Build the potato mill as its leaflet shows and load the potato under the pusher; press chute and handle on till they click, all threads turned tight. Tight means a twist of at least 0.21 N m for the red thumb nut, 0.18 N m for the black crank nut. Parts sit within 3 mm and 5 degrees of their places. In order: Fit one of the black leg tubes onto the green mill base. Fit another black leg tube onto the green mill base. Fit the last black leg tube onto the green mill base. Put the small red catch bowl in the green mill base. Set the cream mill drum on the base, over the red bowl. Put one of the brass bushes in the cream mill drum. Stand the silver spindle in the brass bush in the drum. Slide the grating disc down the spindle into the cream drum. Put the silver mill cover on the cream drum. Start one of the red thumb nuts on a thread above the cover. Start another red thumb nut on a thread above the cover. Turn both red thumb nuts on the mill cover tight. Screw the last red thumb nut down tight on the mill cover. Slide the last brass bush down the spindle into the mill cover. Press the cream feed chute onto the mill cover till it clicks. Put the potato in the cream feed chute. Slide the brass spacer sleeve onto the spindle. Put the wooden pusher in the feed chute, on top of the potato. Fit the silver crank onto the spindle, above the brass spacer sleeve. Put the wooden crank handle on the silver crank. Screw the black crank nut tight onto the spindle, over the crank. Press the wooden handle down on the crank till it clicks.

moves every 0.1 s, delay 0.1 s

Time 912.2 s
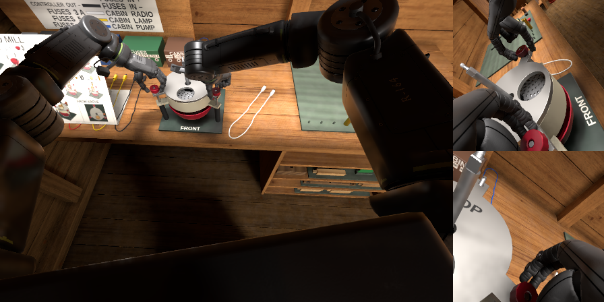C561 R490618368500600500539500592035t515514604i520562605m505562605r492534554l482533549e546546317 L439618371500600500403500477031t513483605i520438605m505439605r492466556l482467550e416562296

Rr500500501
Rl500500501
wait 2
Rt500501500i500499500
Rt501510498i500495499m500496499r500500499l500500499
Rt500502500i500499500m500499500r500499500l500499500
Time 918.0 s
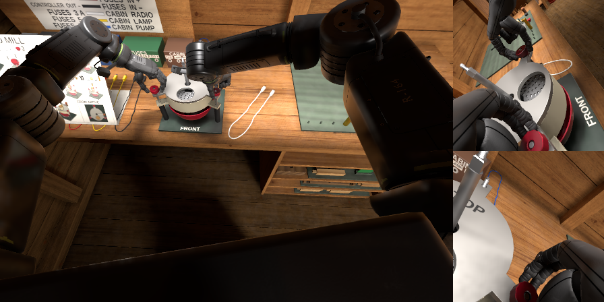C561 R490619369500600500525500597029t513519604i520560605m505560605r491534556l483533550e552547317 L440619372500600500403500477032t512483605i520438605m505439605r492466556l482467550e417563296

R503499498500433501500e543496496
R502499498500434501500t500501500
R501498497500438501500i500498500
R498498497501453502500i501494500
R496497497502471503500t500502500i502494500e506503499
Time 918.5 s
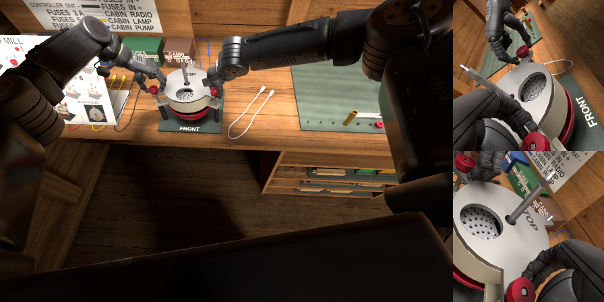C561 R491619369502600499440502580033t513518605i517568606m505560605r491534556l483533550e565545315 L439618371499600499403499477033t513484605i520438605m505439605r492466556l482467550e416563295

Rt500506500i504497500m500496501e501502500 Lt500499499
Ri504497499 Lt500498499
Rt500505500i504496499m500495500
R494497492t499500500m500494500
Ri504497500m500494500
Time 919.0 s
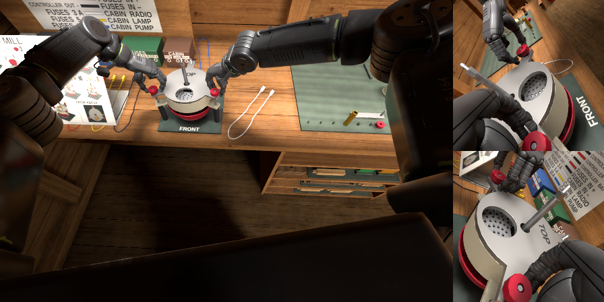C561 R491619369500600501428500569026t513523605i516566606m505556606r491534556l483533550e566545314 L439619371499600499403499477033t513484604i520438605m505439605r492466556l482467550e415562294

Rm500494500 Lt500498500
Rm500494500
Rm500494500
Ri504502500m500494500
Rm500494500 Lt499498500
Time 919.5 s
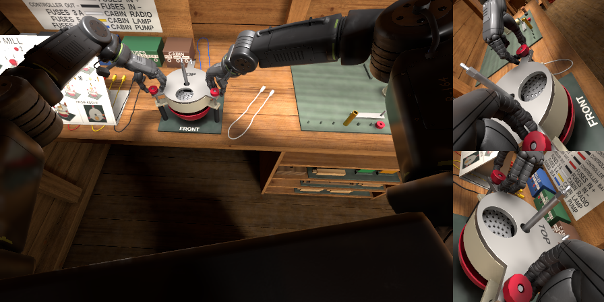C561 R491619369500600501428500569023t512522605i515566606m505548606r491534556l483533550e566545314 L439619371500600499403499477032t513483604i520438605m505439605r492466556l482467550e415562294

Rt501508498i504498500m500496498r500500499
Rt502519494i504491499m500493495r500500497l500500498
Rt503527490i503486498m499489492 Lt500498500
Rt504526489i503485497
R494498492499510500500t505522491r500500498l501500498e497506501
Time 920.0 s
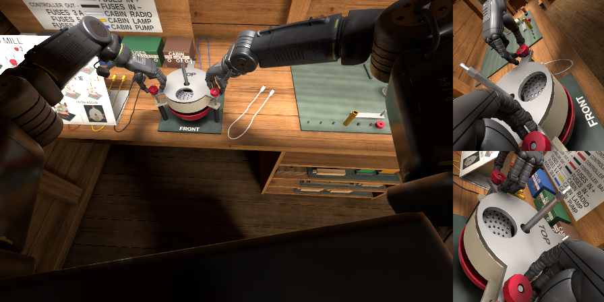C561 R491619369500600501428499569011t509529603i515568606m503538601r491534553l482533548e566545315 L439619371499600499403499477032t512483605i520438605m505439605r492466556l482467550e415563294

R494498492499528500500m501497498r500500498e493507502
R493498493499546500500i503486498m501497499r500500498l501500498e483507504 Lt501497500
R492497495500558501500t506520491i502488498m501495498r500500498l500500498e473506505
R492497496501565501500i501490498r500500498l500500498e459503506
R492497497501569501500t509520491i500492498m500490495r500500498l500500498e447501505 Lt501497499
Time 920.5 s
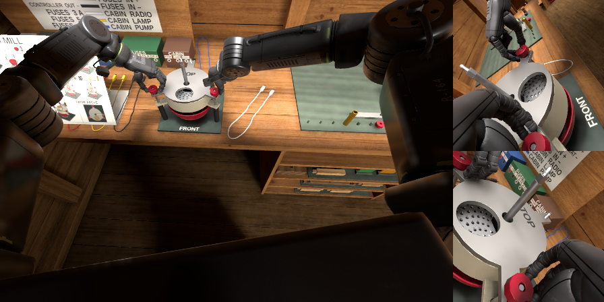C561 R491619368501600499464501593004t506533602i518559604m504540603r492534551l483533546e563546316 L439618371499600500403499477032t512483605i520438605m505439605r492466556l482467550e415562295

R491497496501563500500i500493499m498489495r500501498l500501498e444502503
R491497495501544499500t510521492i500494499e458505501
R491497496t511521492i500495499m498487494r500501498e474504500
Rt512520492m498485493r500501499l500501499 Lt501497500
Ri499494498m498485492
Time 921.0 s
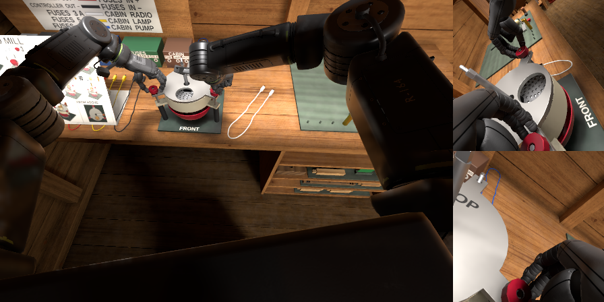C561 R492619369500600499538501593000t502538600i519553604m505542605r492535548l482534543e548547318 L439618371500600500403499477031t512483604i520438605m505439605r492466556l482467550e416563296

Rt513518492i499493498m498484491r500501499
Rl500501500
Rt512513495i500496499m498489493r500500501l500500501
Rt511497501i500502500m500503497r500498502l501498502
Rt508482504i501507501m500516499r500499504l500499504
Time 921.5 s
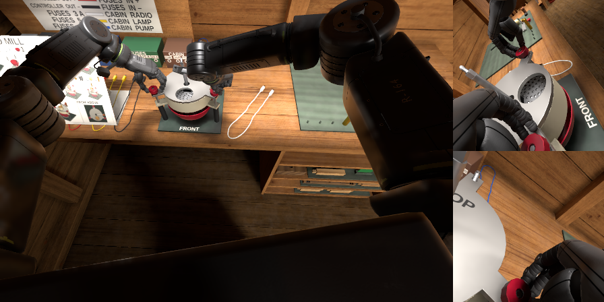C560 R491619369500600500540500592000t503539600i519554604m506543606r492535548l482534544e546547318 L439618372499600500403499477032t512483605i520438605m505439605r492466556l482467550e416563296

Rt507479504i501508501m500517500r500499507l500499506 Lt501497499
Rt510478503i501507501m500518500
Rt514484502i500503501m499511500
Rt511490501m499504500 Lt500501500
Rt503499500m500499500 Lt500502501
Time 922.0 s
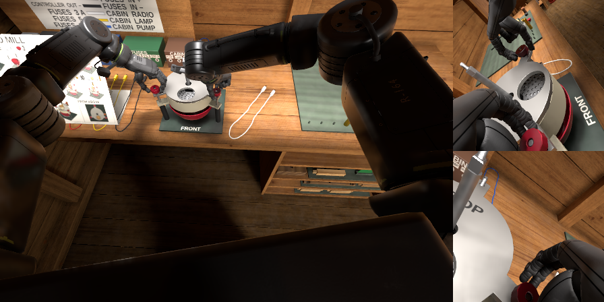C561 R491619368500600500539500592038t515513604i520562606m505564605r492534555l482533550e547547317 L440619372500600500403500477029t513480604i520438605m505439605r492466556l482467550e417563296

Rt498504500m500498500 Lt499503501
hold
hold
hold
Rt500502500i500498500m500498500
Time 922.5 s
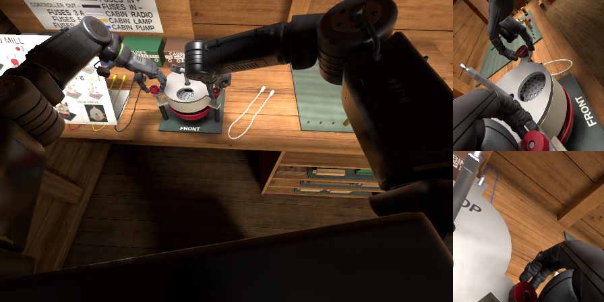C561 R490619368500600500539500592033t513516604i520562606m505562605r492534555l482533550e547547317 L439619372500600500403500477032t512483605i520438605m505439605r492466556l482467550e417563296

Rt500505499i500496499
Rt499500500i500499500m500499500
Rt499500500
R501499499501493500500i500501500
R501499499500473500500
R501499499500452500500t500501500
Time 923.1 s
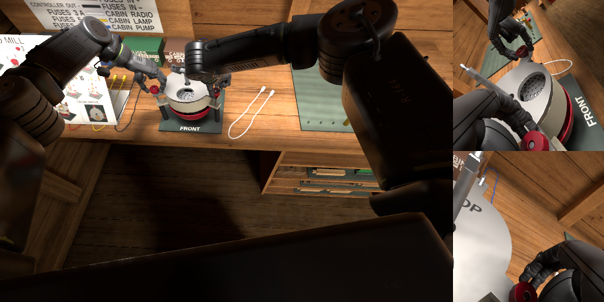C561 R490619368500600500535500594030t512518604i520560605m505560605r492534555l482533550e549547317 L440619372500600500403500477032t512483605i520438605m505439605r492466556l482467550e417563296

R502499499500438501500e545494497
R502499498500433501500
R502499498500435501500
R501499498500439501500
R498498498501454502500i501494499e513505498
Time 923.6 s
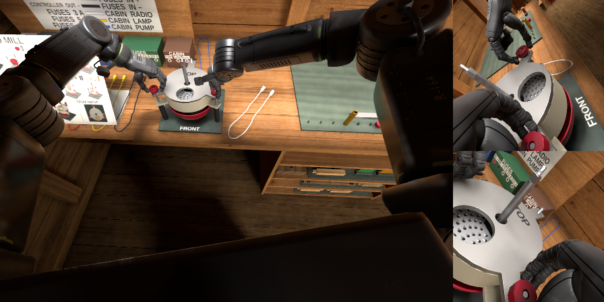C561 R491619368502600499452502588032t512519604i518566606m505560605r492534555l482533550e564545316 L439618371500600500403499477032t512483605i520438605m505439605r492466556l482467550e416563295

Ri503497500m500499500
R495497495501488502500t500504500i504496500m500495500
Lt500498499
Rm500495500
R494497492t500503500m500495500
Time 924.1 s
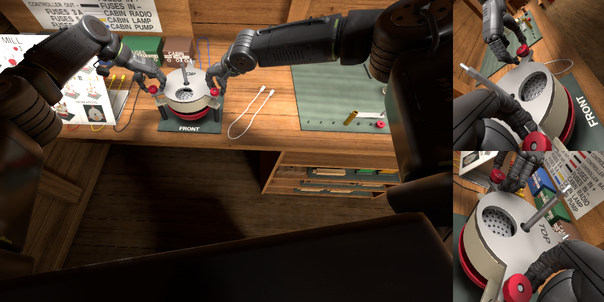C561 R491619369501600500428500569027t512522604i516566606m505557605r492534555l482533550e566545314 L439618371499600499403499477033t513484604i520438605m505439605r492466556l482467550e415562294

Rt500503500i504496500m500495500 Lt500498500
R494497492t500503500m500495500
Rt500498500i504497500m500495500
Rm500495500
Rm501495500 Lt500498500
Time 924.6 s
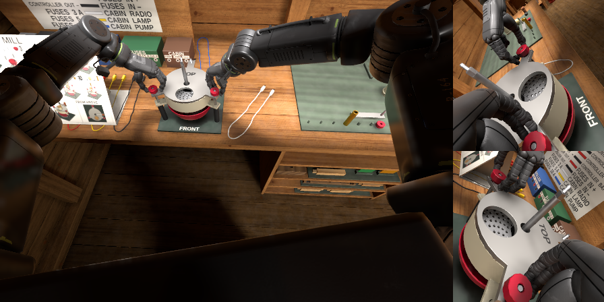C561 R491619369501600500428500570023t512523604i516566606m505550605r492534555l482533550e566545314 L439618371499600499403499477032t513484604i520438605m505439605r492466556l482467550e415562294

Rm501495500 Lt500498500
Ri504502499m500494499
Rt501507499i504497499m500496498 Lt500498500
Rt502518495i504492498m499493495r500500498l501500498
Rt503526491i503486498m499489493
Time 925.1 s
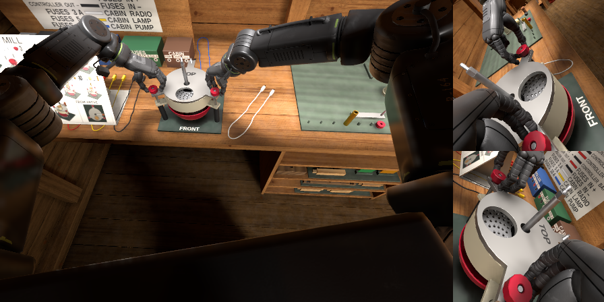C561 R491619369501600500428500569021t512522604i515567605m505545606r492534555l482533550e566545314 L439618371499600499403499477032t513483605i520438605m505439605r492466556l482467550e415562294

Rt503524491i503485498r500500497
R494497492500499501500l500500498
R494498492499512501500t505520491i503484497r500500498e497504501
R493498492499530500500m499494497r500500498l500500498e492506502
R493498492499547500500t506520491i502484497r500500498l500500498e482506504
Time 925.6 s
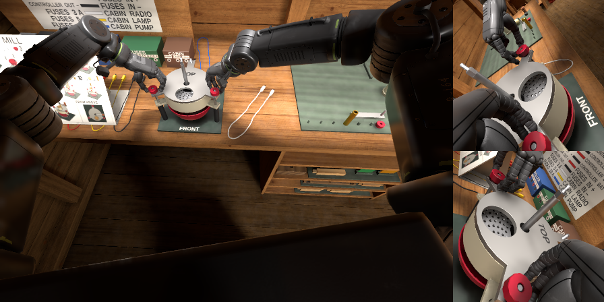C561 R491619369500600500430500572009t509530603i516566605m505539602r492534552l482533547e566546314 L439618371499600499403499477032t513483605i520438605m505439605r492466556l482467550e415562294

R492497493500559501500t506520492m499493497r500500498e472506505
R491497494501566501500i500490498m498492496r500500498l500501498e457504506 Lt500497499
R491497495502569501500t508520492m498490496r500501498e446502505
R492497495502562500500t509520492i500492498m499488494e443500503
R492497496501541499500t511520492l500501499e459499500
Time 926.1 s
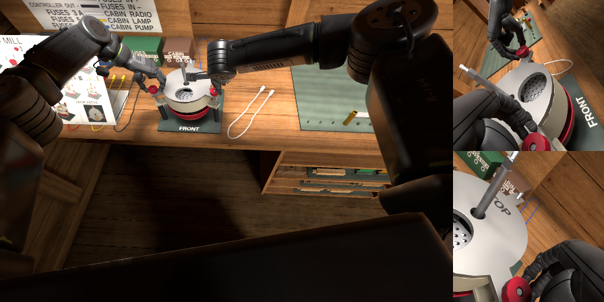C561 R491619369499600499514501599001t504534601i519554604m505541604r492534548l482534544e551547317 L439618371499600500403499476032t512483604i520438605m505439605r492466556l482467550e415563295

R492498496501521499500i500493498m498486493r499501499 Lt501497500
R492498497t512519492m498485492
Ri499493498m498485492
Rr500501499
hold
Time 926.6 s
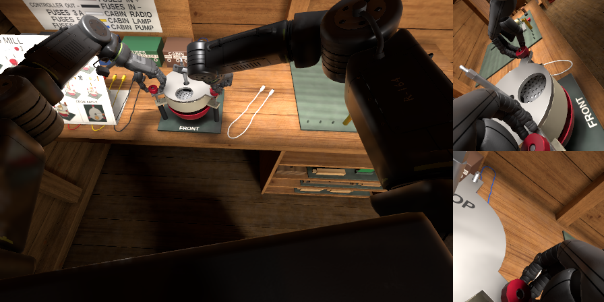C561 R491618369500600500540500592000t502538600i520553604m505541606r491535547l482535543e546546317 L439618372499600500403499477032t512483604i520438605m505439605r492466556l482467550e415562296

Rt512511496i499495499m499490494r500500501l500500501
Rt510495502i500502501m500505498r500499503
Rt508482504i500508501m501520500r500498507l500499504
Rt511479504i501508501m501518500l501498506 Lt501497500
Rt511478504i500508501m501517500
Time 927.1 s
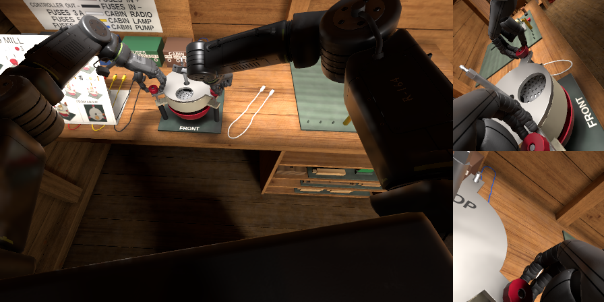C560 R491618369500600500539500592012t502530602i520558605m505552605r492534552l482534546e546546318 L439618372499600500403499477031t512483604i520438605m505439605r492466556l482467550e416562296

Rt515484502i500503501m500507500r500500502 Lt501498500
Rt509492500m501502499r500500502 Lt500501500
Rt501501500i500499500l500500501 Lt500502500
Rt497505500m500499500
Lt500502500
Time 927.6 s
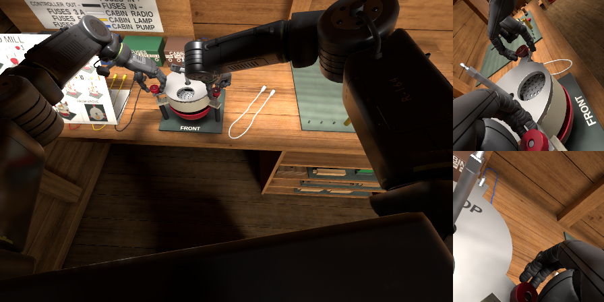C561 R490618368500600500539500592037t516513604i520562606m506562605r492534556l482533550e547546317 L440618371500600500403500477031t513482604i520438605m505439605r492466556l482467550e417562295

Rt498503500
hold
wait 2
Rt500501500i500498500m500499500
Rt500509499i500495499m500496499r500500499l500500499
R501499499500491500500t500502500i500498500m500499500l501500500
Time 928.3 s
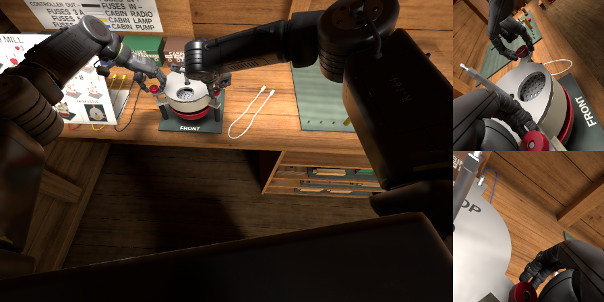C561 R490618368500600500539500592031t513517604i520561606m505561605r492534556l482533550e547546317 L439618371500600500403500477032t513483604i520438605m505439605r492466556l482467550e417562296

R501499499500471500500r500500499l501500500
R501499500500450500500i500502500r500500501e537494499
R502499499500437501500t499499500i500501500
R502499498500433501500e542497496
R502499498500435501500
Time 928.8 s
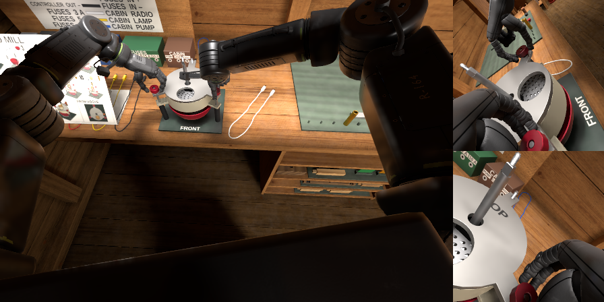C561 R490618369500600499495501600029t513518605i520560605m505560605r492534556l483533550e556545317 L440618372500600500403500477032t513483604i520438605m505439605r492466556l482467550e417563296

R501499498500440501500
R501499500501456502500
R500499501
hold
Rt500502500i500498500m500498500
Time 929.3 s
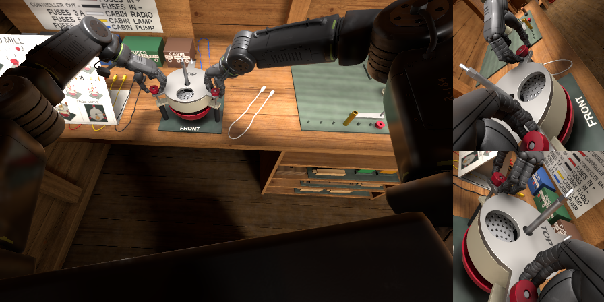C561 R490619368500600500428500569029t512518604i520560605m505560605r492534556l483533550e567546316 L439618371500600500403500477032t513483604i520438605m505439605r492466556l482467550e417563296

Rt500505500i500495500m500495500
Ri500495500m500495500
Rt500505500i500497500m500495500
Rt501504499m500498499r500500499
Rt501514496i499493498m500494497r500500498l500500499
Rt503523492i498488496m500490495r500500497l500500498
Rt503526490i498486495m500488495
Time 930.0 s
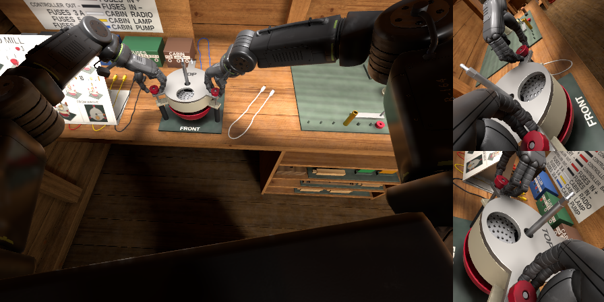C561 R490619369499600500427500569021t512523604i520557605m505555605r492534554l482533549e567546316 L439618371500600500403500477032t513483604i520438605m505439605r492466556l482467550e417563296

R500499498501501500500t503526490i498485495r500500498l500500498
R500499497500515499500r500500498l500500498e496501501
R500499498500533499500r500500498
R500499498500550500500m499488495r500500498l500500498
R500499499501561500500
R501499500501568500500t510524491m498486495r500500498l500501498e459503505
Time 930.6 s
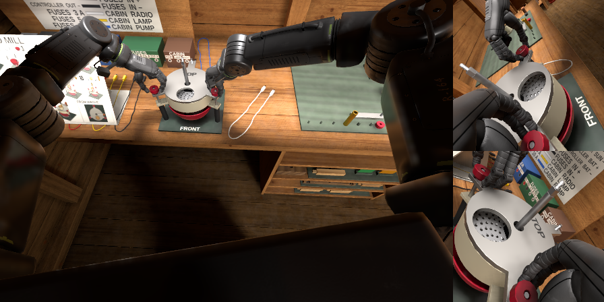C561 R490619368500600499450501587020t507524604i520556605m506556605r492534551l482533546e565546316 L439618371500600500403500477032t513483604i520438605m505439605r492466556l482467550e417563295

R502499500501571500500e448502504
R503498499501561499500t519524491i498489496m499485494r500501498l500501498
R502498498501540499500
R498498497501520499500t513521493m500492497
hold
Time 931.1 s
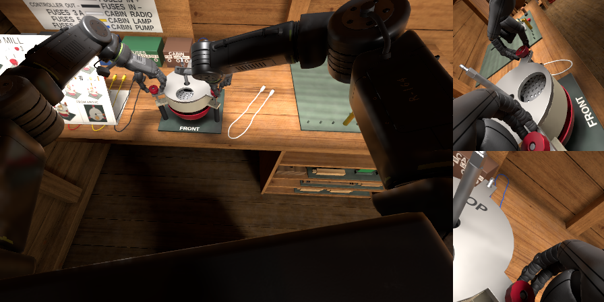C561 R491619368499600499536501593010t503529602i522554605m505549603r492534548l482534544e548547317 L439618371499600500403499477033t513484605i520438605m505439605r492466556l482467550e416563295

Rt512521492i496486496m500492497r500501499l500501499 Lt500499500
hold
Rt513520493
Rt512513496i497490497m500496498r500500501l500500501
Rt511499501i499499499m500505500r500499503l501498504
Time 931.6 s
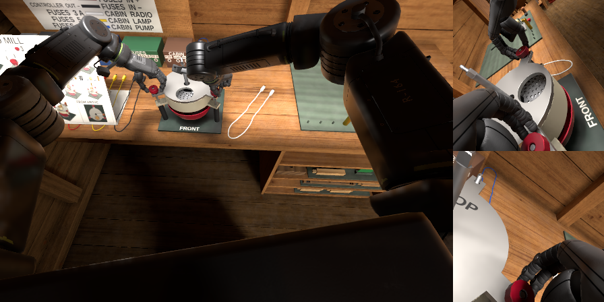C561 R491619368499600500539500592009t501531601i521555605m505549603r492535547l482535543e547547317 L439618372499600500403499477032t513483605i520438605m505439605r492466556l482467550e416563296

Rt509488503i500506500m500511502r500499507
Rt510486503i500506500m500512502l501498505
Rt513486503i500506500m500510502
R498499499t512491501i500503500m500504500l500500503
Rt505496500i500501500r500500501
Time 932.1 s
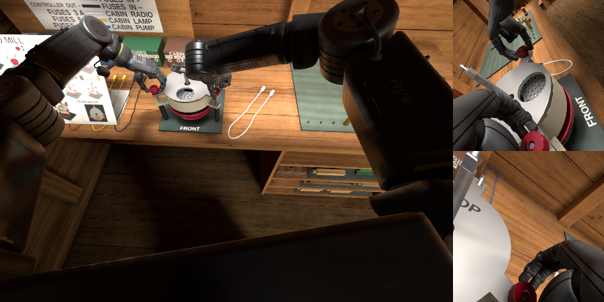C561 R490618368500600500539500592033t512516604i520562605m505562605r492534554l483533549e547547317 L440618372500600500403500477032t513483605i520438605m505439605r492466556l482467550e417563296

Rt499501500m500499500l500500501
Rt497503500i500499500
hold
hold
hold
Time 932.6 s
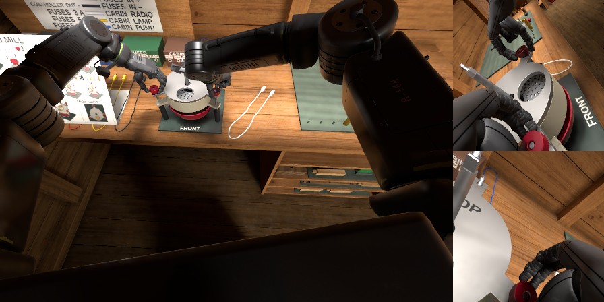C561 R490618368500600500539500592032t513517604i520561605m505562605r492534555l482533550e547547317 L439618372500600500403500477032t513483605i520438605m505439605r492466556l482467550e417563296

Rt500502500i500499500m500499500
Rt500510498i499495499m500495498r500500499l500500499
R501499499500489500500t500502500i500499500m500498500r499500500l500500501
R501499499500468500500t499499500l500500501e524496500
R502499500500448500500m500502501r500500501
R502499499500435500500e544494497
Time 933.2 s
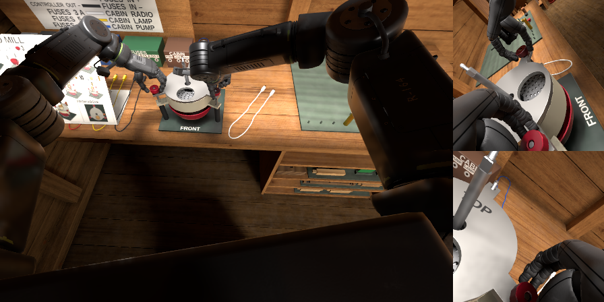C561 R490619369500600499512501599029t513518604i520560605m505560605r491534555l482533551e554546317 L440618372500600500403500477032t513483605i520438605m505439605r492466556l482467550e417563296

R502498499501441501500
R502497499502461502500l500500499
R500498498501481502500
Ri500496499
R499499498500498500500t500505500i500501500m500495500
